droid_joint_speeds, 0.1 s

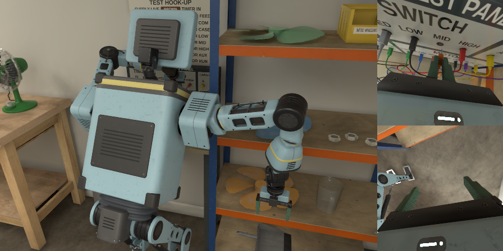R joints 50 116 -97 125 -125 19 -147, 104 -545 713, 0 -1 -100, 0 -100 1, 110. L joints 148 23 -107 104 72 -75 90, 595 83 1059, 67 6 -74, 9 -100 0, 11. Torso joints 380. Base. Camera -914 -599 1611, 83 35 -44, 37 -93 -3

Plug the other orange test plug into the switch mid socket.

[0.00, 0.00, 0.00, 0.00, 0.00, 0.00, 0.00, 0.00, 0.02, 0.03, 0.01, 0.02, 0.02, -0.01, -0.01, 1.00, 0.000, 0.000, 0.000, 0.00]
